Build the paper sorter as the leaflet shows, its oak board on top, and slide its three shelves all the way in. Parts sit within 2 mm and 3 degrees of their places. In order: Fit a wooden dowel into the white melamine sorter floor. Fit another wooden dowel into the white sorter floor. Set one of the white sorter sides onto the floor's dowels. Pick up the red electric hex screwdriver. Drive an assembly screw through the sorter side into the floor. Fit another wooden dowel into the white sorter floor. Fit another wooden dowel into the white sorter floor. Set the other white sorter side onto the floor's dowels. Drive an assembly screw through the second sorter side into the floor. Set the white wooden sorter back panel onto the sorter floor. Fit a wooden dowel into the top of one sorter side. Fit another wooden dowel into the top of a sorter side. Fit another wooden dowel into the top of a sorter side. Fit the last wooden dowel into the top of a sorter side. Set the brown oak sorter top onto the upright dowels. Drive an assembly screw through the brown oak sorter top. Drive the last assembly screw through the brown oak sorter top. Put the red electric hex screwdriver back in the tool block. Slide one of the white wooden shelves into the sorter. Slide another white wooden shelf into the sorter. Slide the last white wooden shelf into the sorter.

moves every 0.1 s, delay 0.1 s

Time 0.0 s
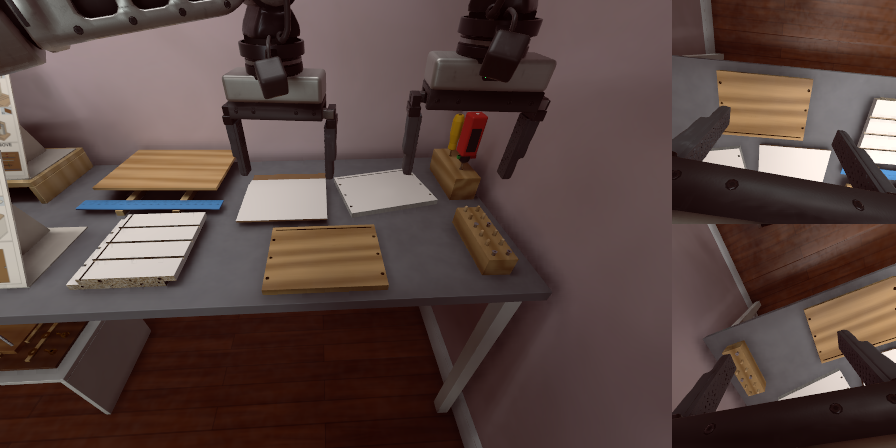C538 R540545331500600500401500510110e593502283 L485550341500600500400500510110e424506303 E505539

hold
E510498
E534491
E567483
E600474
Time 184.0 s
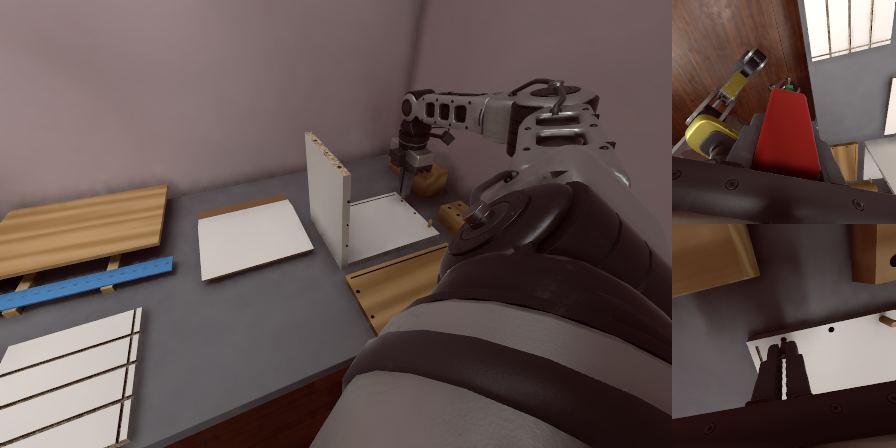C539 R547604406500600500538500407006e570534339 L435530260516599498509500600042e402495196 E445540

R500511500
R500511500
R500513500
R500514500
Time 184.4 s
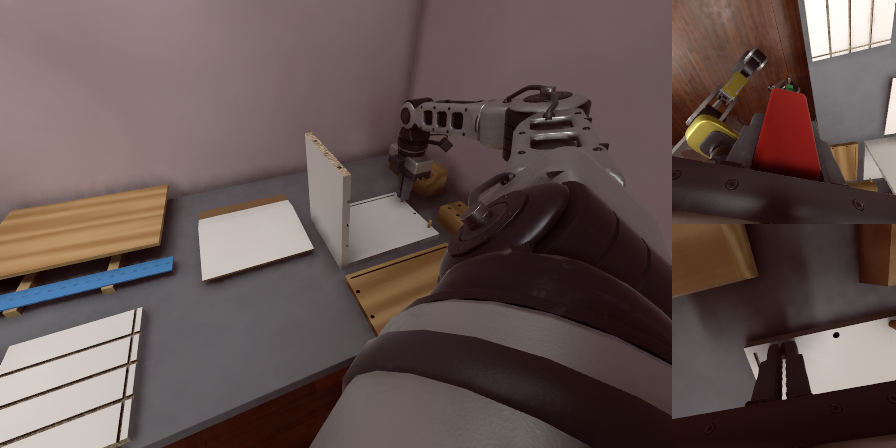C539 R548608407500600501538501407006e569536340 L435530260516599498509500600042e402495196 E445540

R500514500
hold
hold
R500503502500500500500
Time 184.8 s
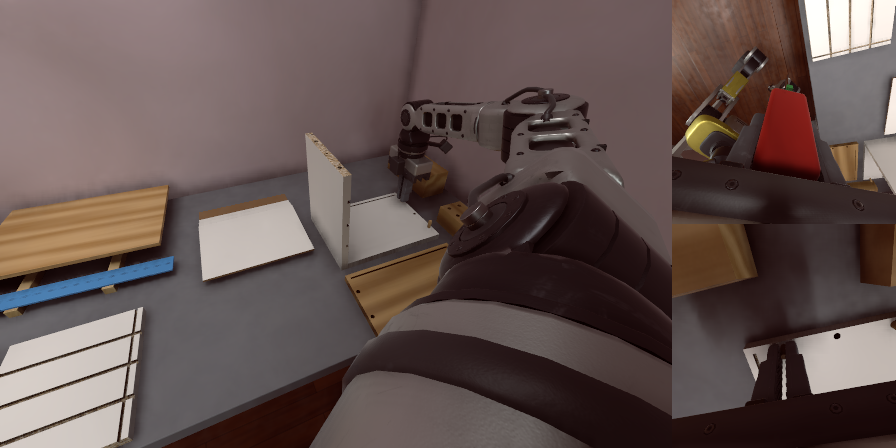C539 R548608407500600501538501407006e569536340 L435530260516599499509500600042e402495197 E445540

hold
R501499501
R501499500
hold
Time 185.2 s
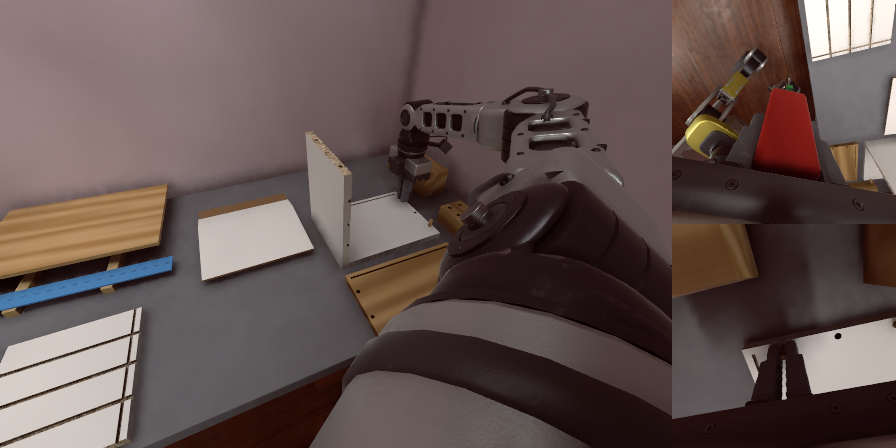C539 R548609406500600501538501407006e569536339 L435530260516599498509500600042e402495196 E445540

hold
R500499500500500500516
hold
hold
hold
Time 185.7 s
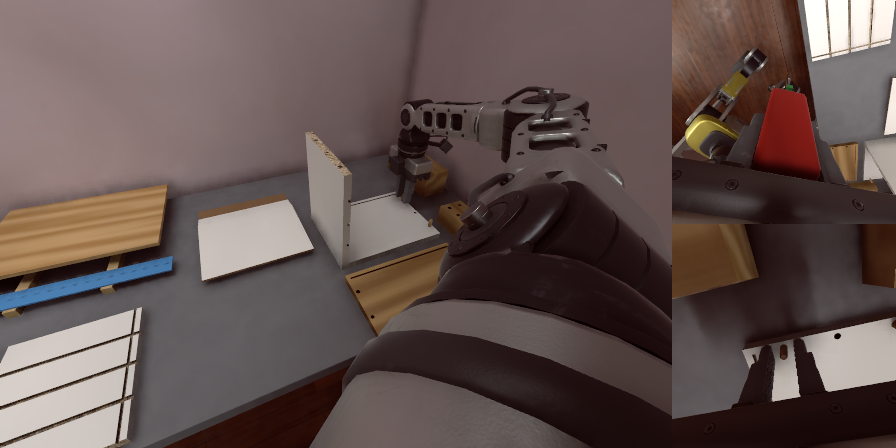C539 R548609406500600500538501407022e569536339 L435530260516599498509500600042e402495196 E445540

hold
L498499498502501502500
R500498499 L494497496504503504500
R500484498 L488493490507507507500
R500470499 L481491485510510511500
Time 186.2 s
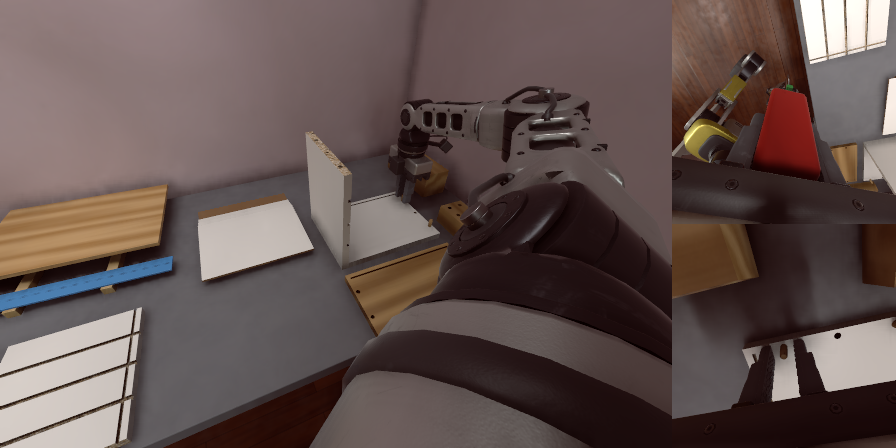C539 R547608406500600501538501407022e569536339 L434529259513599501511498599042e402495194 E445540

R500460500 L475488480513513516500
R500456500 L471486478514515519500
R500450500 L470485477514515520500
R500444500 L469484477513515521500
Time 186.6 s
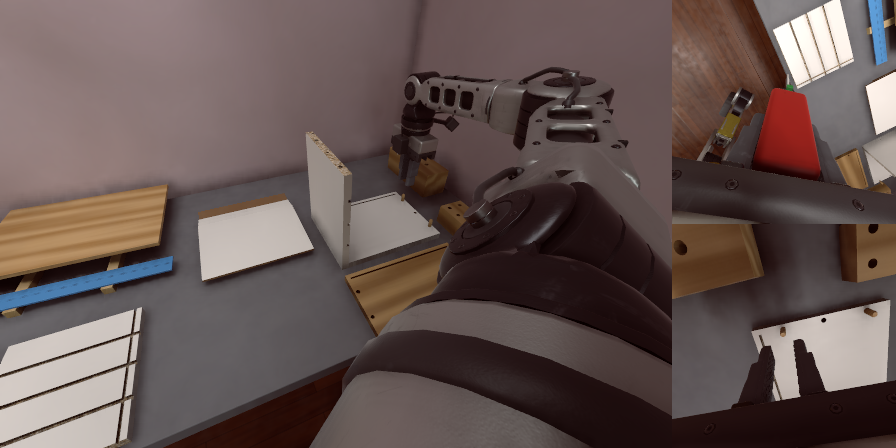C539 R548593406500600501538501407022e571530338 L424525251493598519531484594042e400497179 E445540

R500440501 L469484476511514523500
R500443501 L472485478509512522500
R500461500 L481489485506508516500
R500479499 L490494492503505509500
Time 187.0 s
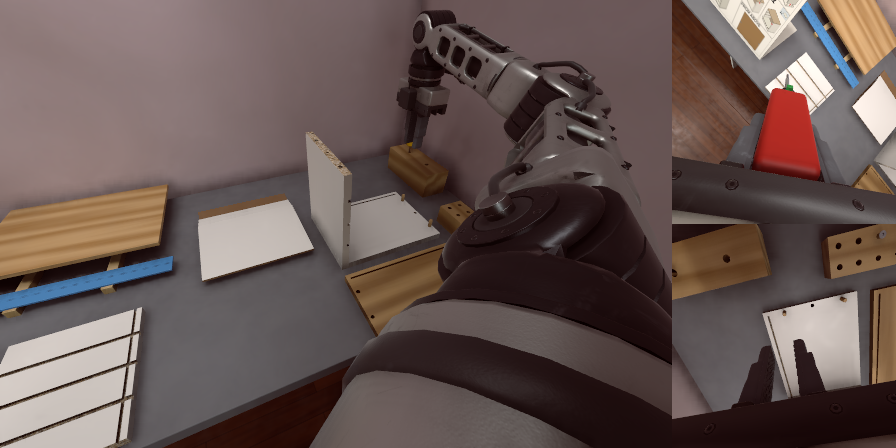C539 R548568406499600501538501407022e569532340 L410519242469587539555482582042e401503161 E445540

R500489500 L494496496502503505500
R500490501 L495496496502502504500
R499489501e493498504 L495496495502502504500
R499488500e497491502 L495496495501502505500e502501494
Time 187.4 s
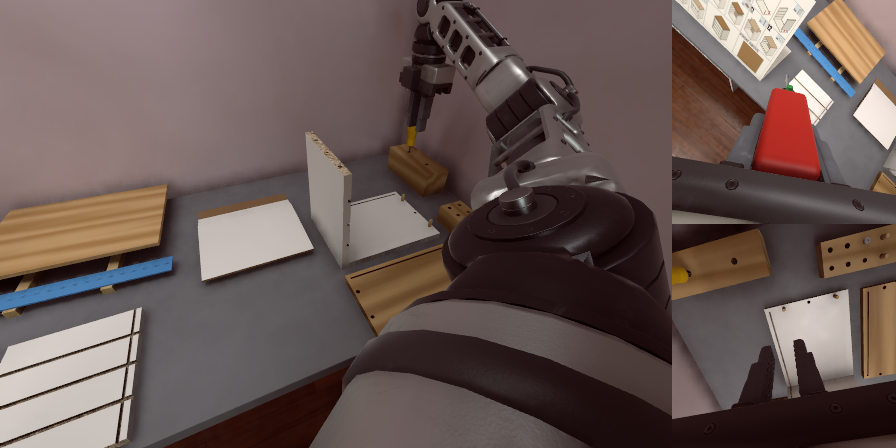C539 R548560406500600501537501407022e565534342 L407517239463581545561485578042e402506156 E445540

R500489500e499489500 L495496495501502505500e504502493
R500489500e499489500 L495497496502502505500e504502495
R500488500e499489500 L495496496502502505500e504504491
R500488500e499488500 L495496495502502505500e504505491
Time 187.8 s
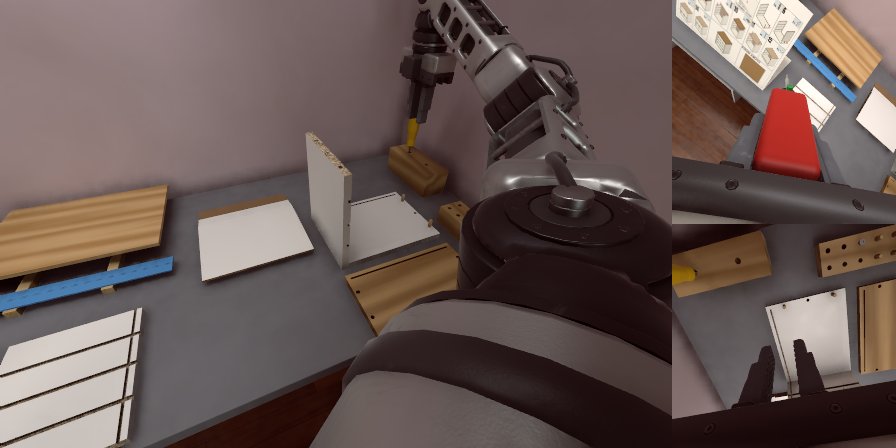C539 R547556406500600500538500407022e564530342 L404516237458578548565488575042e403508152 E445540

R501488500e498488500 L494496495502502504500
R500485500e497485500 L494495495502502505500
R500485500e497483501 L493495494502503506500
R500484500e497483500 L493495494502503507500
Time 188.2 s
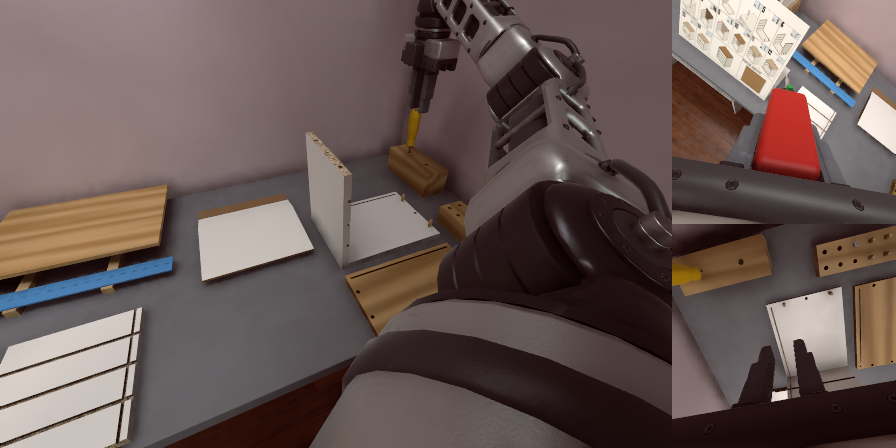C539 R547550406500600500537500407022e563525342 L402514235455573551568491573042e405510148 E445540

R501484500e496485500 L493495494501502507500
R501484500e495486500 L494495494501502507500
R501485500e495486499 L494495494502502506500
R501485500e495485499 L494495495502502506500
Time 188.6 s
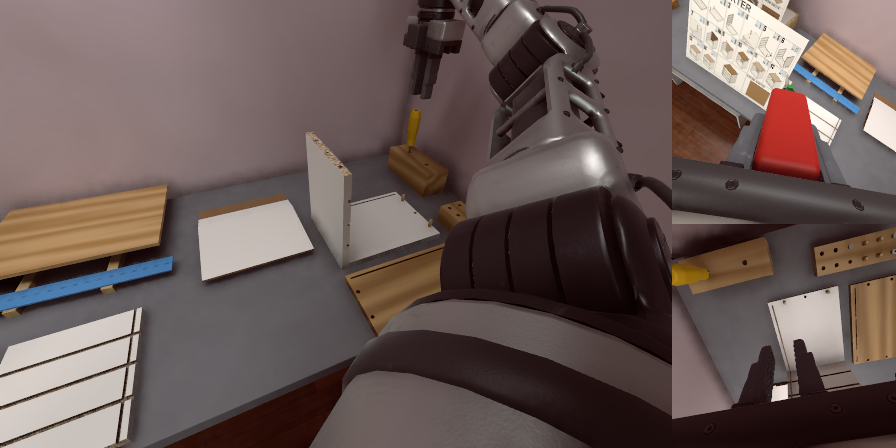C539 R547543406500600500537500407022e561518342 L399512233450567554571496570042e407513144 E445540

R500487500 L495497496501502506500
R500493500 L498498498
hold
hold
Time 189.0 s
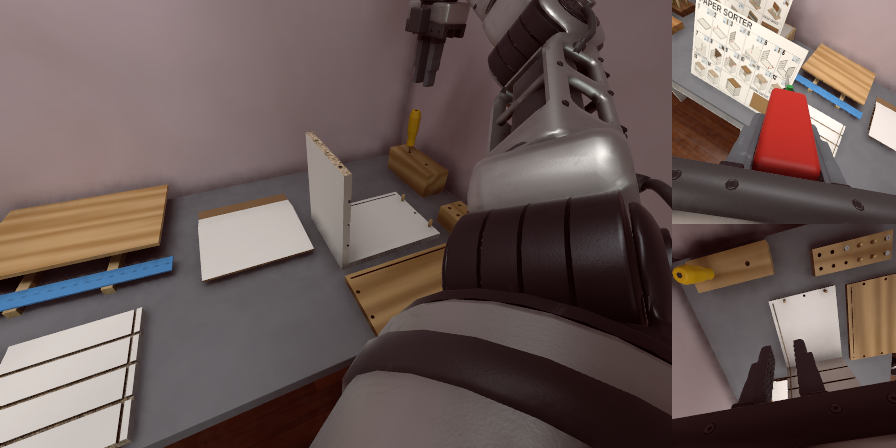C539 R548538406500600500538501407022e560513342 L397511231446562557573500568042e408515141 E445540

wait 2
B499500501
B497500508
B493500519
L500499499501500500500 B487500531
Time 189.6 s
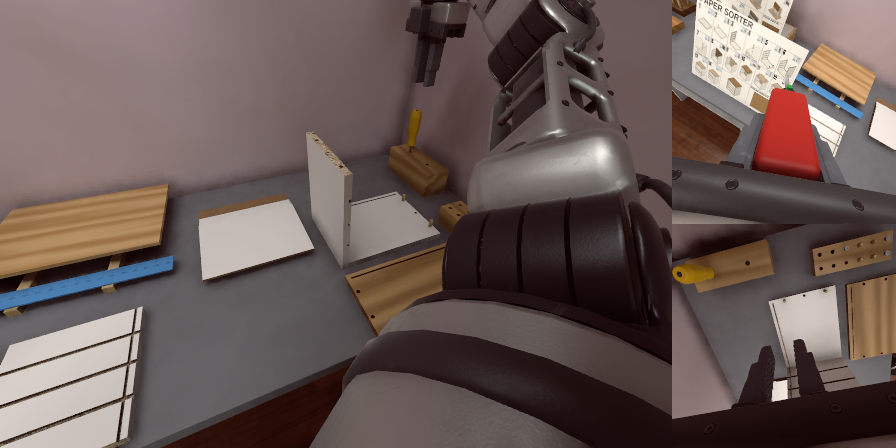C539 R548538406500600500537500407022e560513341 L397511231447563557573500568042e408515141 E445540

R499499500 L500499498 B482499541
B478499551
L501499499 B475499560
R499500500 B473498567
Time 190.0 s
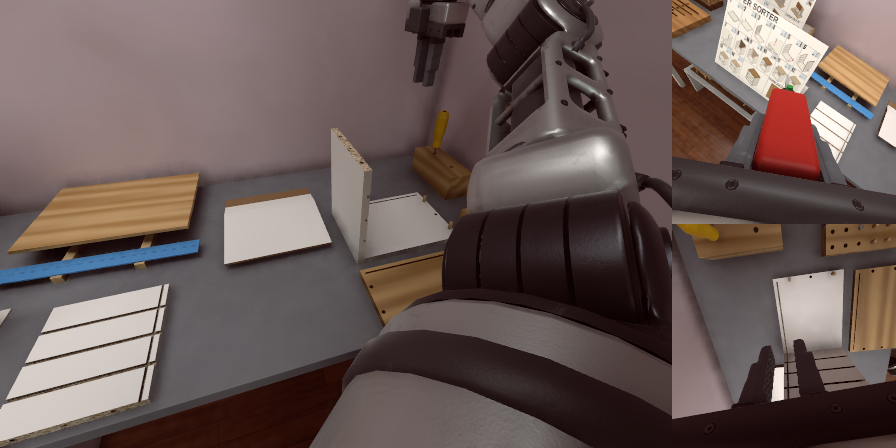C539 R547538406500600500538500407022e559513342 L396511231447562557573500568042e408515141 E445540

B470498573
B469498576
L501499499 B468498578
L500499499 B468497578
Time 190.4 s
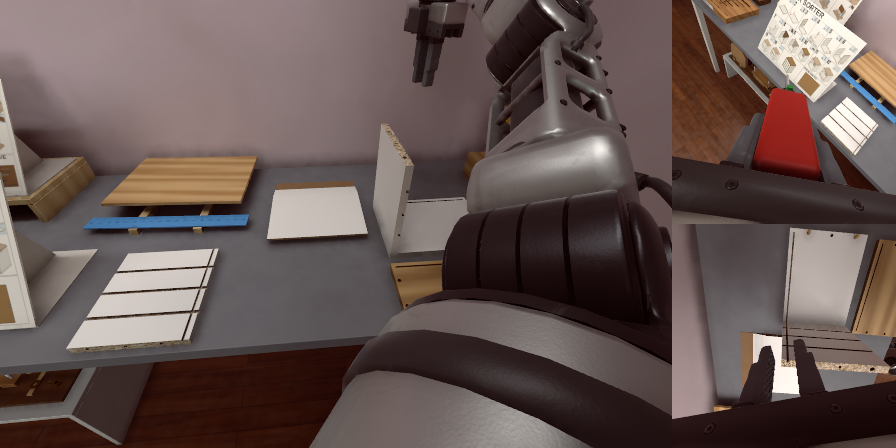C539 R547538406500600500537500407022e559513342 L397511231447562557573500568042e408515141 E445540

B469498576
B470498572
B473498566
B476498559
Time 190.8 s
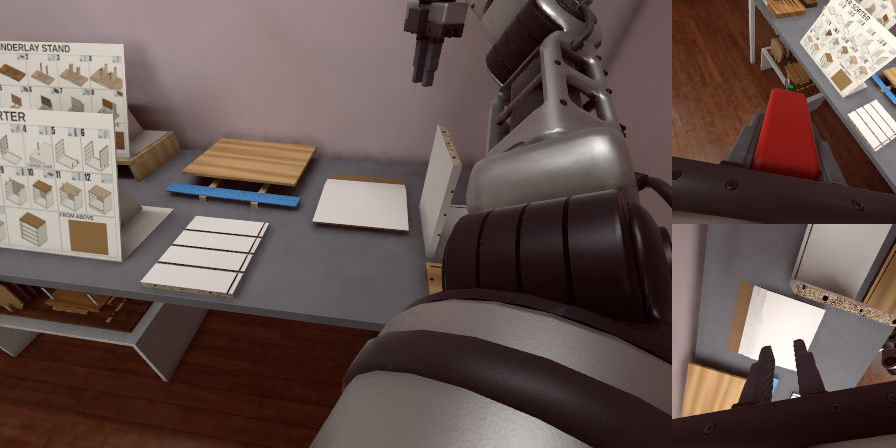C539 R547538406500600500537500407022e559513342 L397511230447562557573500568042e409515141 E445540

B479499550
R501500500 L500499501 B483500541
L500499501 B488500530
B493500518
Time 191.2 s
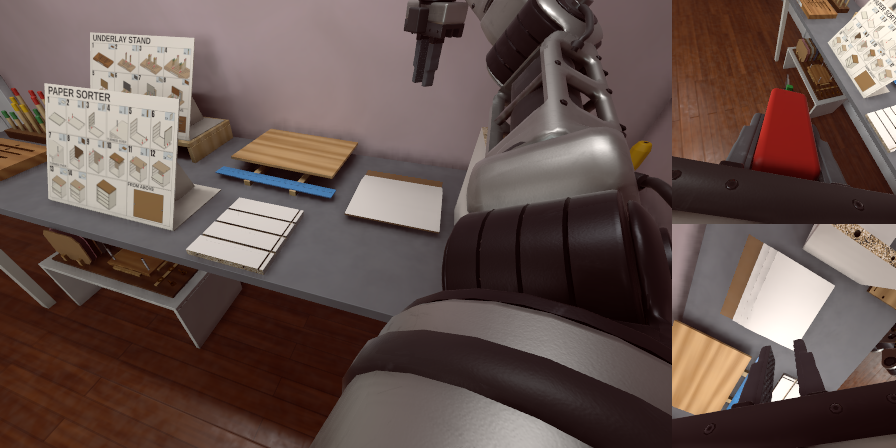C539 R547538406500600500537500407022e559513342 L397511230447562557573500568042e408515141 E445540

R501501501 L500500502
hold
hold
hold
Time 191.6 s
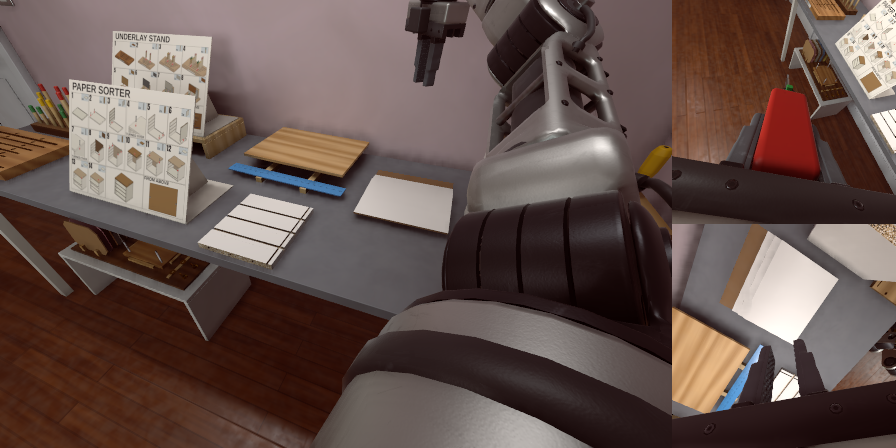C539 R547538406500600500538501407022e559513342 L397511231447562557573500568042e408515141 E445540

R501500500
hold
hold
R499500500500500500540
R495501502501499499540
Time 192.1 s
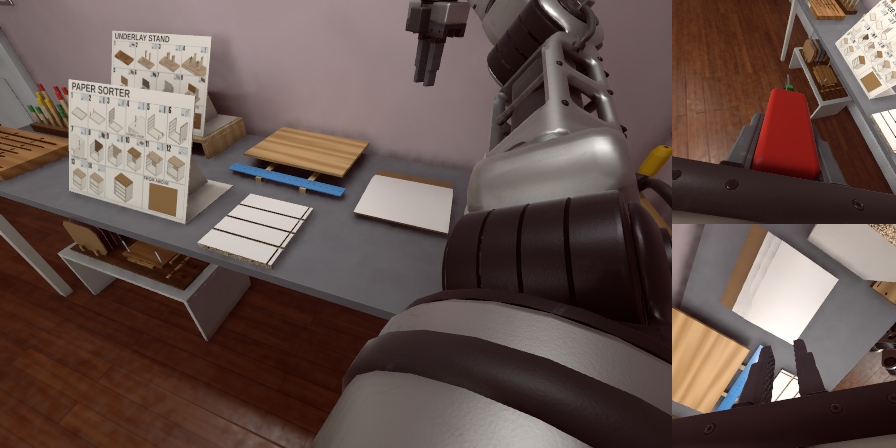C539 R548538406500600500538501407025e559513342 L397511231447562557573500568042e408515141 E445540

R488503506503497498540
R474507509505493496500
R461512511507490494500
R450516512508488492500
